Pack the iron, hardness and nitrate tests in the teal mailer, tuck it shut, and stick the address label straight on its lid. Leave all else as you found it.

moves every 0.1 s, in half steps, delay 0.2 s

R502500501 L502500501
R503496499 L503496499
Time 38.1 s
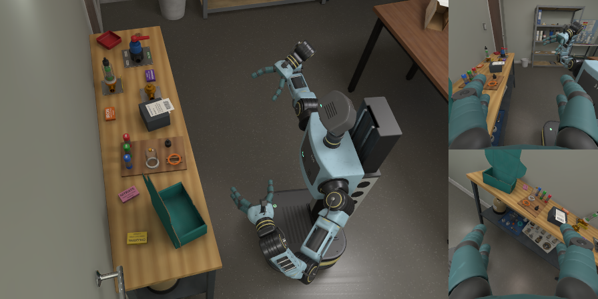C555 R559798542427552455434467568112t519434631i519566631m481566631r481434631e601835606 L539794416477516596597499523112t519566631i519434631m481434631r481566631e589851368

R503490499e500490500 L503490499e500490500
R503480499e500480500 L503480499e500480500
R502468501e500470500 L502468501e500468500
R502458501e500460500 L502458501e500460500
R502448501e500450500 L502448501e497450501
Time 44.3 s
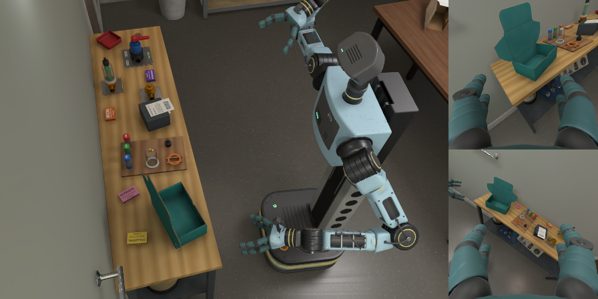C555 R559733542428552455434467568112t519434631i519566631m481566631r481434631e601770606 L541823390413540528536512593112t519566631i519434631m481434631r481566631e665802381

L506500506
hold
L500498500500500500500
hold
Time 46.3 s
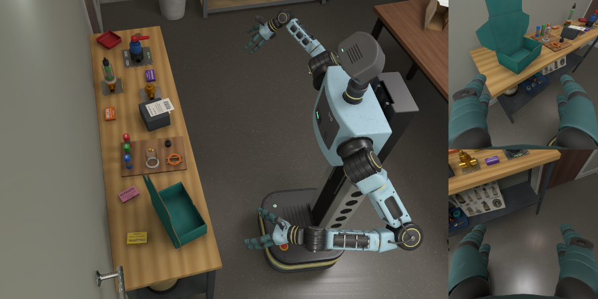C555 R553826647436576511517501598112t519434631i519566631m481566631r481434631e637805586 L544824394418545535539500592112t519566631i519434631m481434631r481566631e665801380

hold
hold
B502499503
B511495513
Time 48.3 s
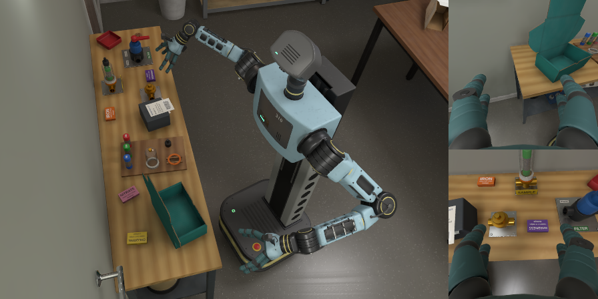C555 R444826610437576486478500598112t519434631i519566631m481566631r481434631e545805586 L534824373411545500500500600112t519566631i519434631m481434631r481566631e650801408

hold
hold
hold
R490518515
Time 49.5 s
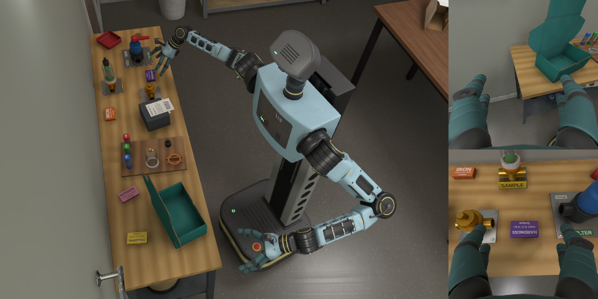C555 R433844621437577485478501598112t519434631i519566631m481566631r481434631e531804586 L533824373411545500500500600112t519566631i519434631m481434631r481566631e650801408

hold
hold
R501500498
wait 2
R502498496
hold
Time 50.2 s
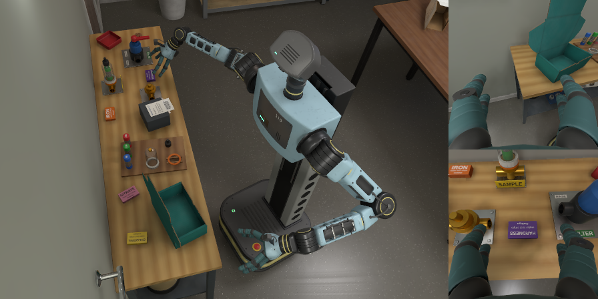C555 R433845621437577486478500598112t519434631i519566631m481566631r481434631e531804586 L533824373411545500500500600112t519566631i519434631m481434631r481566631e650801408

R501498498
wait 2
R489514494t500512500i500488500m500488500r500512500
R475528491
R465540488t500511500i500489500m500489500r500511500
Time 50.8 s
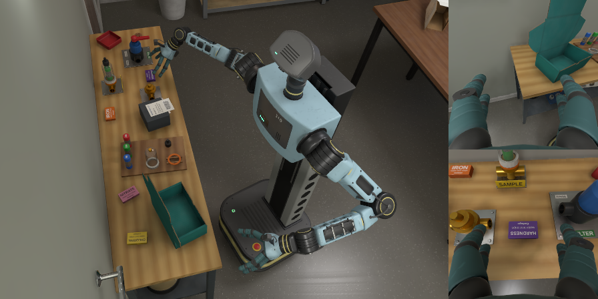C555 R433845621437577486478500598112t519434631i519566631m481566631r481434631e531804586 L533824373411545500500500600112t519566631i519434631m481434631r481566631e650801408

R464544487t500510499i500490499m500490499r500510499
R465542488t500511500i500489500m500489500r500511500
R469536490t500501500i500499500m500499500r500501500
R475530491t500505500i500492500m500492500r500508500
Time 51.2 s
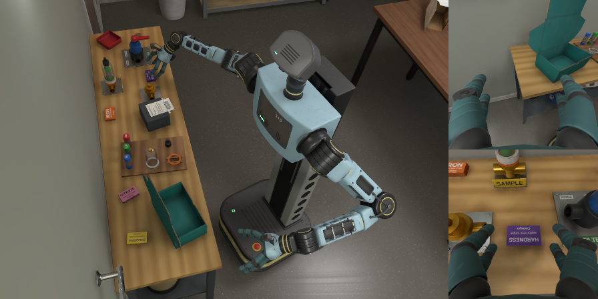C555 R427852619437577486478500598084t519450631i519551631m481551631r481449631e524805584 L533824373411545500500500600112t519566631i519434631m481434631r481566631e650801408

R480524494t500503500i500496500m500496500r500504500
R487516495r500504500
Rm500498500r500502500
Rt500504500i500493500m500493500r500507500
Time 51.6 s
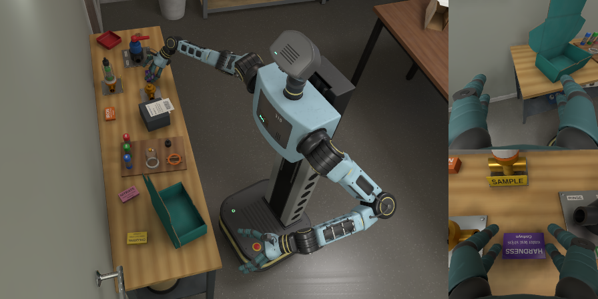C555 R422857618437576486478500598072t519456631i519544631m481545631r481455631e519804583 L533824373411545500500500600112t519566631i519434631m481434631r481566631e650801408

Rt500506500i500491500m500490500r500510500
Rt500507500i500490500m500488500r500512500
Rt500497500i500504500m500499500r500501500
Rt500495500
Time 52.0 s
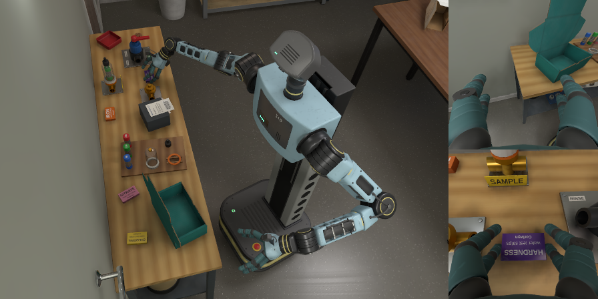C555 R422858618437576486478500598061t519461631i519538631m481544631r481457631e518804583 L533824373411545500500500600112t519566631i519434631m481434631r481566631e650801408

hold
R504496500m500498500
R511474501
R520446502
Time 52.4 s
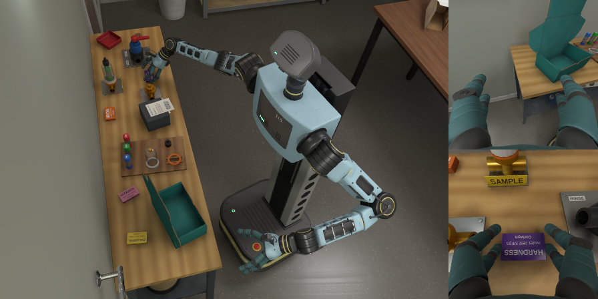C555 R422858618437577486478500598069t519457631i519543631m481544631r481456631e519804583 L533824373411545500500500600112t519566631i519434631m481434631r481566631e650801408

R526420494495496497500m500497500
R529406479488492496500r500503500
R526406448485488494500e530486521
R520412420482488495500e529494513
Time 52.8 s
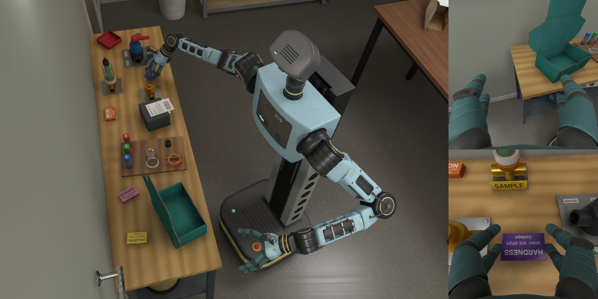C555 R425848618438577484477502597070t519457631i519543631m481544631r481456631e524803585 L533824373411545500500500600112t519566631i519434631m481434631r481566631e650801408

R516424395482488495500m500496500e528502506
R514432382484488496500
R513440375487490495500r500504500
R512446372487490495500r500504499
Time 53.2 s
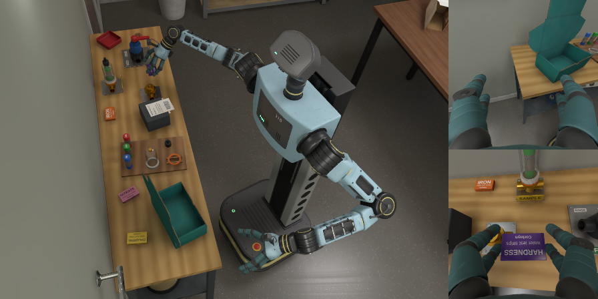C555 R429833601442576472471513595070t519457631i519543631m481544631r481456631e530803587 L533824373411545500500500600112t519566631i519434631m481434631r481566631e650801408

R513452371488490496500
R514458369488490496500
R515462367490492497500m500495500r500504500
R516464365490492497500
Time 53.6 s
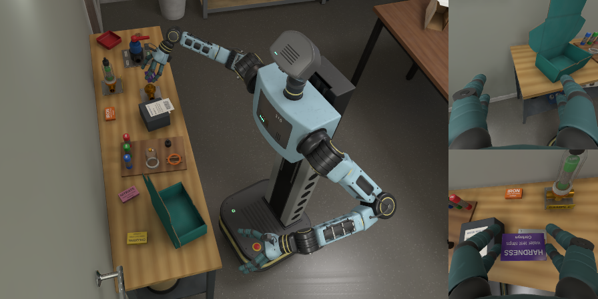C555 R430824578445576464466519592070t519457631i519543631m481544631r481456630e532806585 L533824373411545500500500600112t519566631i519434631m481434631r481566631e650801408

R518466366491492500500e497504494
R519470365493492501500r500505501
R520476366494492499500
R521478364
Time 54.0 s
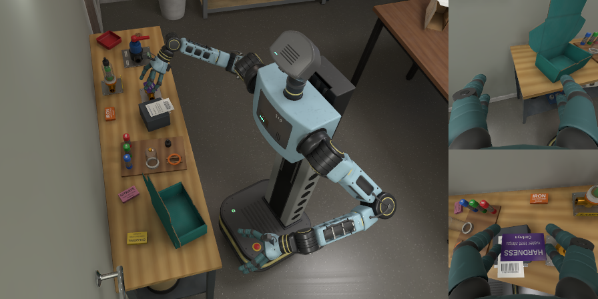C555 R432819558447575460464523590070t519457631i519543631m481544631r481456630e532807584 L533824373411545500500500600112t519566631i519434631m481434631r481566631e650801408

R521482364495494497500
R524484363496494500500r500506500
R526486364496494500500m500495500e454490496
R527490365497494501500m500494500e446484496
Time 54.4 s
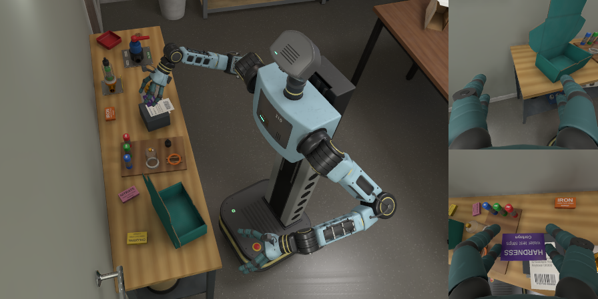C555 R435816534450575457461525589070t519457631i519543631m481544631r481456631e527807583 L533824373411545500500500600112t519566631i519434631m481434631r481566631e650801408

R529494366500494500500
R532496365500494500500
R534500366500494500500r500506500
R535504367503494499500
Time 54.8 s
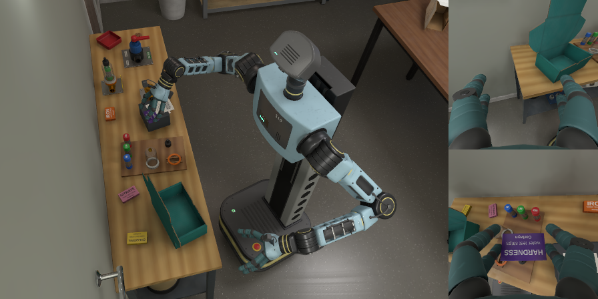C555 R440814507451575455458525587070t519457631i519543631m481544631r481456631e516803582 L533824373411545500500500600112t519566631i519434631m481434631r481566631e650801408

R537508368504494500500
R539510369504494500500
R541514370506494501500
R543516369506494501500m500493500r500507500
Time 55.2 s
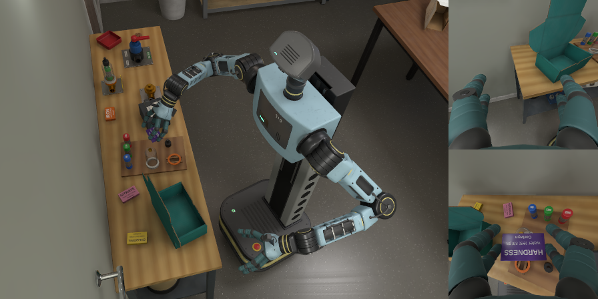C555 R445816487452576456457523587070t519457631i519543631m481544631r481456631e501803572 L533824373411545500500500600112t519566631i519434631m481434631r481566631e650801408

R548520369509494500500
R551522371511496501500
R552526374512496502500
R553530376514496503500
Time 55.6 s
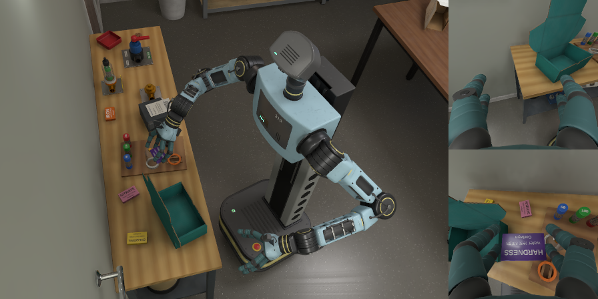C555 R452819464454578459454519587070t519457631i519543631m481544631r481456631e493811550 L533824373411545500500500600112t519566631i519434631m481434631r481566631e650801408

R554534379514496503500e498504374
R556536380515496501500e504496375
R556538383517496502500e512490377
R556538387518496501500m500492500e521486382
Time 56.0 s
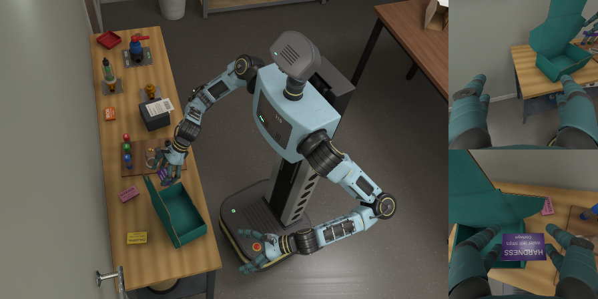C555 R461826439453582466453509588070t519457631i519543631m481544631r481456631e492813527 L533824373411545500500500600112t519566631i519434631m481434631r481566631e650801408

R549532406515496501500
R536524429511496501500r500508500
R522514460
hold
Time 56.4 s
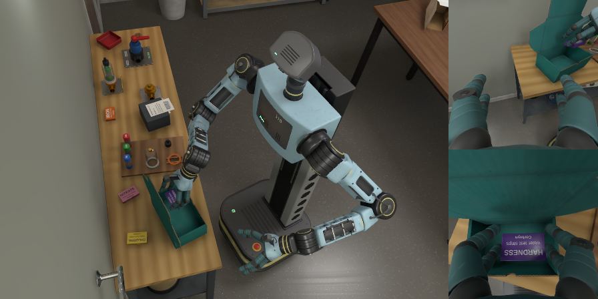C555 R468831423454584473451501587070t519457631i519543631m481543631r481456631e495810509 L533824372411545500500500600112t519566631i519434631m481434631r481566631e650801408

hold
hold
hold
hold
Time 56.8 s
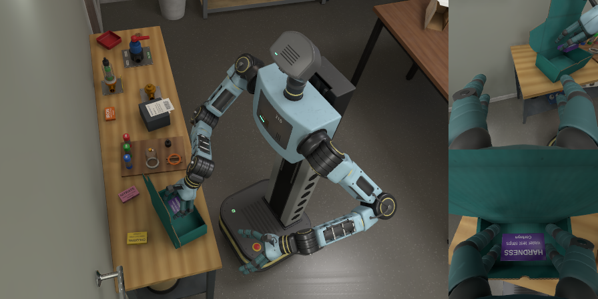C555 R470833419454585474450500587070t519457631i519543631m481543631r481457631e496810507 L533824373411545500500500600112t519566631i519434631m481434631r481566631e650801408

hold
R500500504
R499498506
hold
R500498504
Rm500492500r500509500
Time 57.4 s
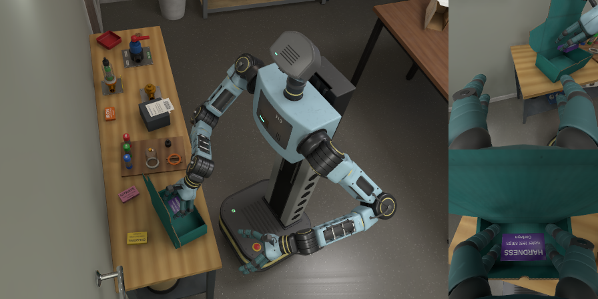C555 R470833419454585474450500587070t519457631i519543631m481543631r481457631e496810507 L533824373411545500500500600112t519566631i519434631m481434631r481566631e650801408

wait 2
R499524502m500491500
R497552501
R496580500
R494590499e512516511
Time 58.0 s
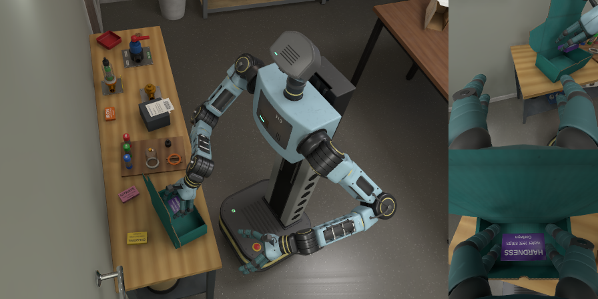C555 R470835419454585474450500587070t519457631i519543631m481543631r481457631e497811508 L533824373411545500500500600112t519566631i519434631m481434631r481566631e650801408

R496584500e510514507
R497572501
R499554502
R501540503
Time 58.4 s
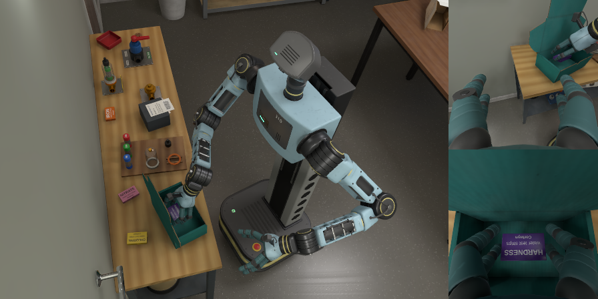C555 R469852419454585474451500587070t519457631i519543631m481543631r481457631e499814509 L533824373411545500500500600112t519566631i519434631m481434631r481566631e650801408

R501524503
hold
hold
hold
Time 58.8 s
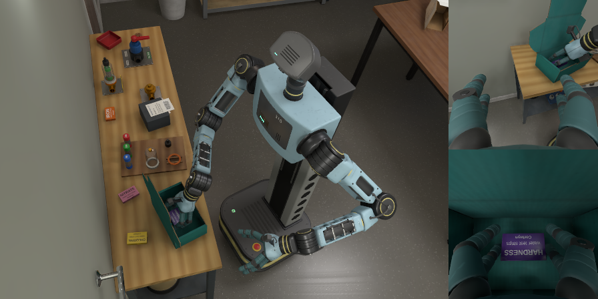C555 R469857419454585474450500587070t519457631i519543631m481543631r481457631e501815510 L533824373411545500500500600112t519566631i519434631m481434631r481566631e650801408

R501500503t500494500i500506500m500497501r500502501
R501502503t500482500i500518500m500512502r500488502
R501500503t500479500i500522500m500520502r500480502
R501494503i500517499m500523499r500477499
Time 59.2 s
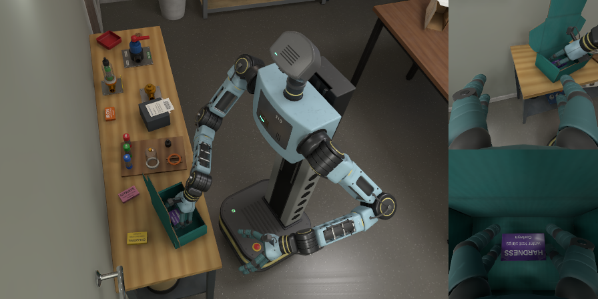C555 R469857419454585474450500587076t519454631i519546632m481544631r481456631e501815510 L533824373411545500500500600112t519566631i519434631m481434631r481566631e650801408

R499482502t500493499m500519496r500481496
R499464502m500507497r500492497
R501438503t500499500m500501499r500499499
R501416507r500502500e480480494
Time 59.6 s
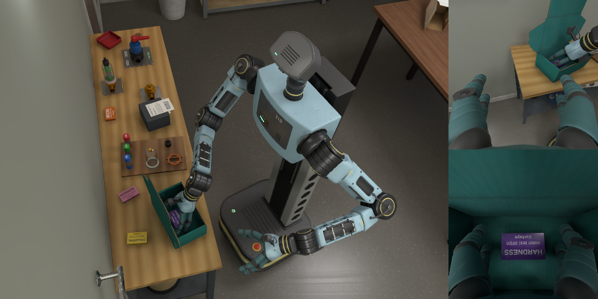C555 R469856419454585474450500587112t519435631i519565631m481567631r481432631e500814509 L533824372411545500500500600112t519566631i519434631m481434631r481566631e650801408

R493404526501502503500e474482506
R483406552501504507500m500499500e468486526
R473416579501506510500e466494550
R463424598e466494568
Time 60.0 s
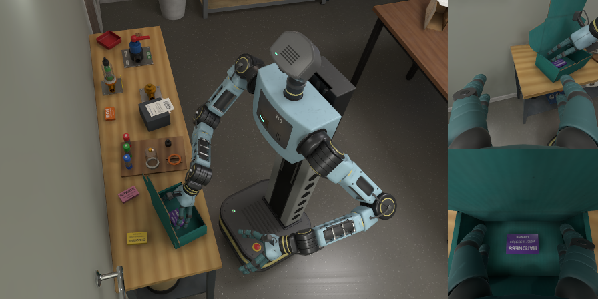C555 R468842421453584474451500587112t519434631i519566631m481567631r481434631e496812511 L533824372411545500500500600112t519566631i519434631m481434631r481566631e650801408

R456436610501506507500e470494581
R451446617502506505500e472492590
R447456619502506505500e477490597
R444462620502504505500e482486601
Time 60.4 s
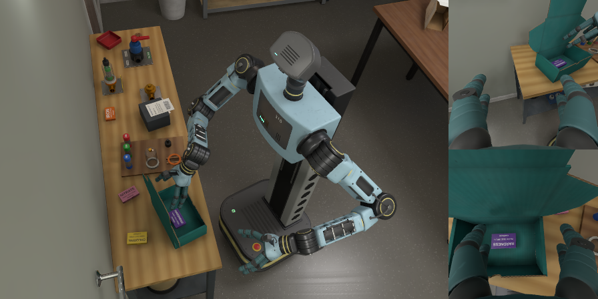C555 R462829438448582475453497588112t519434631i519566631m481566631r481434631e491811525 L533824373411545500500500600112t519566631i519434631m481434631r481566631e650801408

R442468621502504505500e489482605
R439474622500506504500e496478609
R436480622500506504500e502472610
R434486621500506504500e510466612
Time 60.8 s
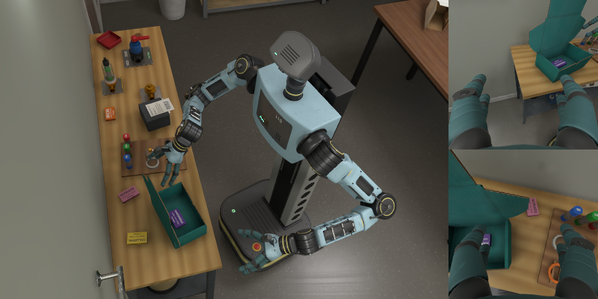C555 R453822459445580477455496589112t519434631i519566631m481566631r481434631e489808544 L533824373411545500500500600112t519566631i519434631m481434631r481566631e650801408

R434490619501506503500e514458610
R434494619501506503500
R434500619501506503500
R434504619501506503500
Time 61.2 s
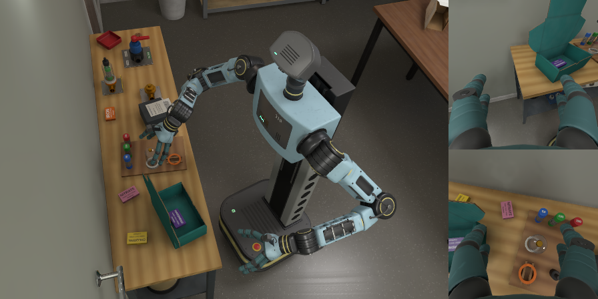C555 R441820480443579478458495591112t519434631i519566631m481566631r481434631e492802564 L533824373411545500500500600112t519566631i519434631m481434631r481566631e650801408

R432508618498506504500
R431512615498506504500e532422583
R431516615499506502500e530420571
R432518613499506502500
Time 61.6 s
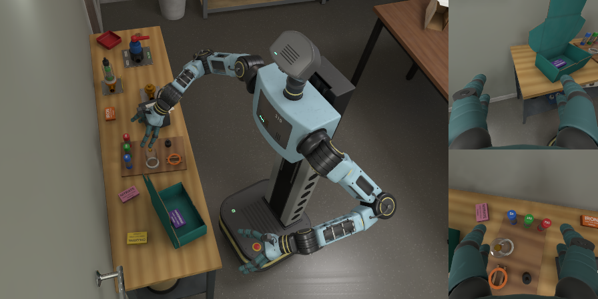C555 R430821501441578479461496592112t519434631i519566631m481566631r481434631e498790580 L533824373411545500500500600112t519566631i519434631m481434631r481566631e650801408

R432522613499506502500
R433526612498508504500
R433530612499508502500
R434536610499510502500
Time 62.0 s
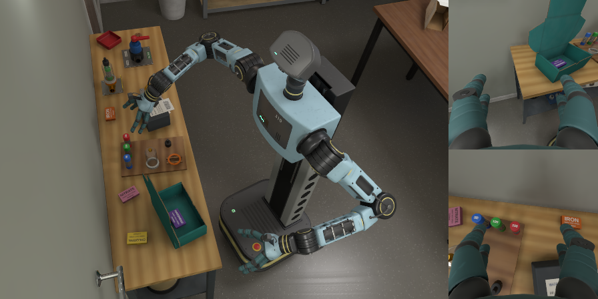C555 R418825521440578480464497593112t519434631i519566631m481566631r481434631e503781588 L533824373411545500500500600112t519566631i519434631m481434631r481566631e650801408

R432542609499510502500e504508500
R432550604499510502500
R432556600497512501500
R433560591497514501500
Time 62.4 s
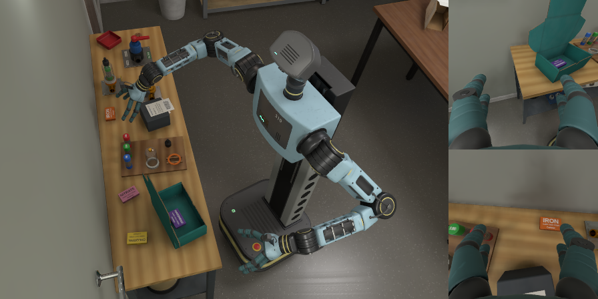C555 R404832543439577482469498595112t519434631i519566631m481566631r481434631e505782589 L533824373411545500500500600112t519566631i519434631m481434631r481566631e650801408

R443558564497512501500
R455552533498510499500
R475534509
hold
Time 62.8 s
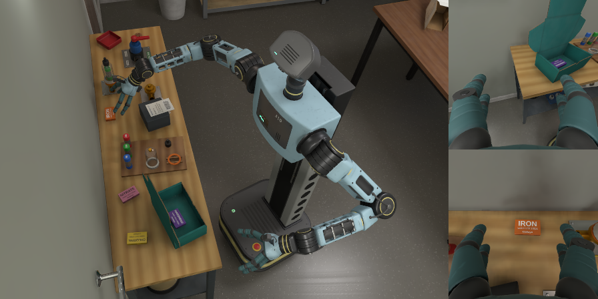C555 R394841556437576484476500597112t519434631i519566631m481566631r481434631e501788584 L533824373411545500500500600112t519566631i519434631m481434631r481566631e650801408

R500504496
hold
hold
hold
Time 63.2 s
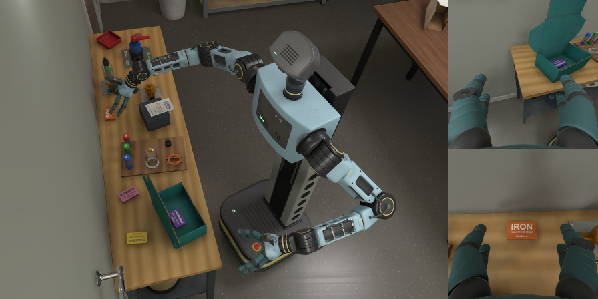C555 R392844557438577486478500597112t519434631i519566631m481566631r481434631e500790582 L533824373411545500500500600112t519566631i519434631m481434631r481566631e650801408

hold
R504498497
R505498496
hold
hold
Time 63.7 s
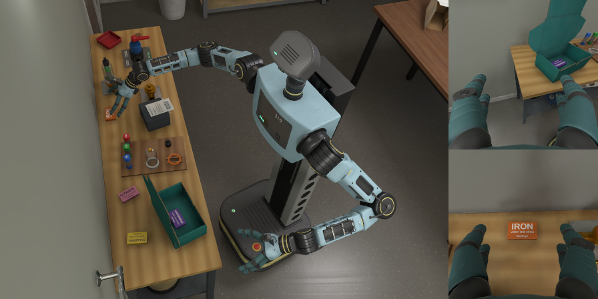C555 R392844556438577486477500597112t519434631i519566631m481566631r481434631e500790582 L533824373411545500500500600112t519566631i519434631m481434631r481566631e650801408

hold
R490512497t500506500i500494500m500493500r500507500
R477528492t500512500i500488500m500487500r500513500
R467540489t500511500i500488500m500488500r500512500
R466544486t500511500i500489500m500488500r500512500
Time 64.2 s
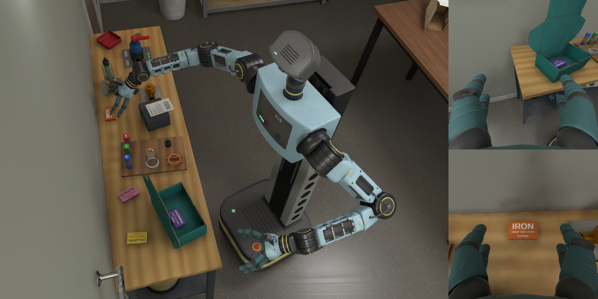C555 R390846556438577486478500597104t519440632i519560631m481560631r481440631e499792579 L533824373411545500500500600112t519566631i519434631m481434631r481566631e650801408

R468540487t500511500i500489500m500488500r500512500
R472536489t500505500i500498500m500499500r500502500
R474530493t500503500i500493501m500494501r500507501
R480526494t500503500i500496500m500496500r500504500
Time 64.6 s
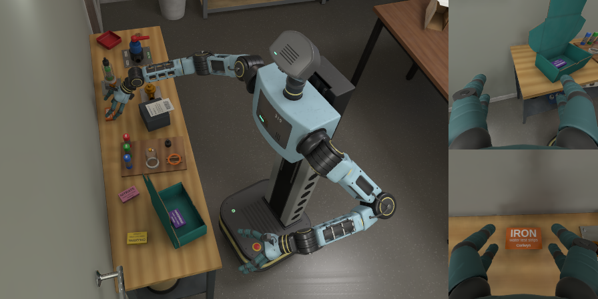C555 R385853554438577485477500597080t519452632i519549631m481548631r481452631e493797570 L533824373411545500500500600112t519566631i519434631m481434631r481566631e650801408

R488516496m500496500
R496506498t500503499i500497499m500497499r500503499
Rt500501500m500498500r500502500
Rt500503500i500493500m500492500r500508500
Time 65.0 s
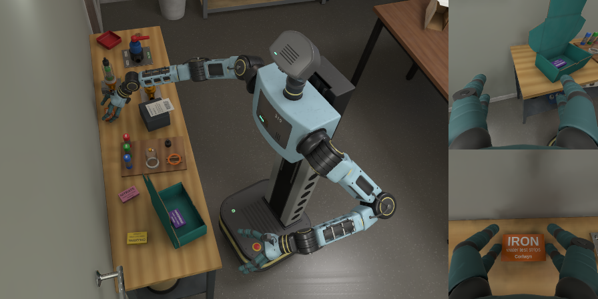C555 R381858553438577486477500597073t519455632i519545632m481545631r481455631e490799565 L533824373411545500500500600112t519566631i519434631m481434631r481566631e650801408

Rt500501500i500499500m500498500r500501500
Rr500501500
Ri500502500m500498500r500501500
Rr500502500
